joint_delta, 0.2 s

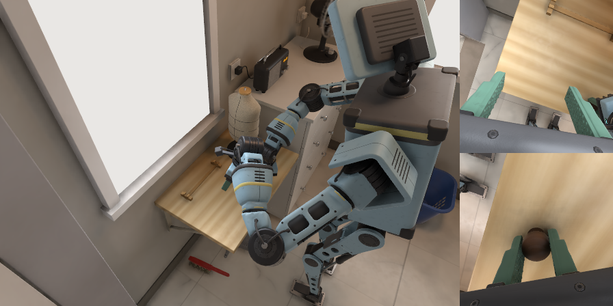R joints 82 -5 -116 67 -102 60 -45, 398 59 740, 0 0 -100, 81 58 0, 30. L joints 54 56 -39 126 56 -100 -122, 430 303 1004, 33 4 -94, 12 -99 0, 78. Torso joints 495. Base. Camera 62 888 1865, 37 -59 -72, -85 -53 0

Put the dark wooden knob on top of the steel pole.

R523510508535505514505485 B500500500
